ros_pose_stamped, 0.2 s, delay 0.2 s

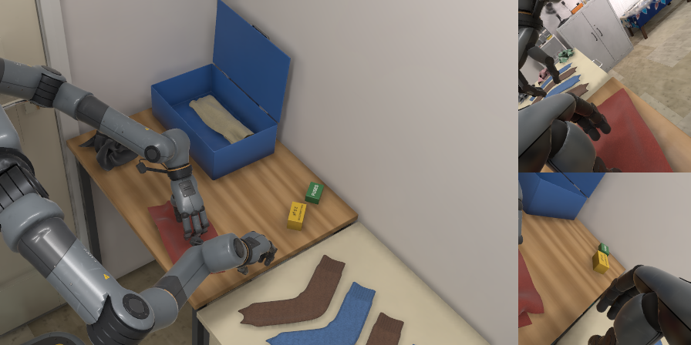R 560 -290 895, 13 4 -99, 92 36 14, 30, tips 16 24 123, 26 70 124, 6 70 124, -15 71 121. L 495 -73 848, -1 -1 -100, 5 100 -1, 47, tips 17 -17 123, 27 -79 124, 6 -81 125, -16 -81 121. Base. Camera -69 -1134 2242, 42 57 -70, 84 -54 7
right_pose: {position: {x: 0.5595, y: -0.2902, z: 0.8946}, orientation: {x: 0.565, y: 0.822, z: 0.054, w: 0.045}}
right_gripper: {position: 0.0299}
right_thumb: {thumb_x: 0.0165, thumb_y: 0.0235, thumb_z: 0.1233}
right_index: {index_x: 0.0256, index_y: 0.0695, index_z: 0.1244}
right_middle: {middle_x: 0.0056, middle_y: 0.0704, middle_z: 0.1243}
right_ring: {ring_x: -0.0147, ring_y: 0.0706, ring_z: 0.1213}
left_pose: {position: {x: 0.4948, y: -0.0733, z: 0.8483}, orientation: {x: -0.023, y: -1.000, z: 0.006, w: 0.006}}
left_gripper: {position: 0.0469}
left_thumb: {thumb_x: 0.0170, thumb_y: -0.0170, thumb_z: 0.1234}
left_index: {index_x: 0.0265, index_y: -0.0794, index_z: 0.1245}
left_middle: {middle_x: 0.0056, middle_y: -0.0815, middle_z: 0.1246}
left_ring: {ring_x: -0.0156, ring_y: -0.0808, ring_z: 0.1214}
base: {forward: 0.0000, left: 0.0000, turn_left: 0.000}

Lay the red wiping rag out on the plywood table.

right_pose: {position: {x: 0.5595, y: -0.2903, z: 0.8946}, orientation: {x: 0.565, y: 0.822, z: 0.054, w: 0.045}}
right_gripper: {position: 0.0303}
right_thumb: {thumb_x: 0.0164, thumb_y: 0.0229, thumb_z: 0.1240}
right_index: {index_x: 0.0257, index_y: 0.0695, index_z: 0.1244}
right_middle: {middle_x: 0.0056, middle_y: 0.0712, middle_z: 0.1243}
right_ring: {ring_x: -0.0150, ring_y: 0.0707, ring_z: 0.1213}
left_pose: {position: {x: 0.4944, y: -0.0744, z: 0.8281}, orientation: {x: -0.051, y: -0.999, z: 0.006, w: 0.007}}
left_gripper: {position: 0.0495}
left_thumb: {thumb_x: 0.0170, thumb_y: -0.0138, thumb_z: 0.1234}
left_index: {index_x: 0.0266, index_y: -0.0795, index_z: 0.1248}
left_middle: {middle_x: 0.0056, middle_y: -0.0802, middle_z: 0.1246}
left_ring: {ring_x: -0.0159, ring_y: -0.0811, ring_z: 0.1214}
base: {forward: -0.0002, left: 0.0000, turn_left: 0.000}
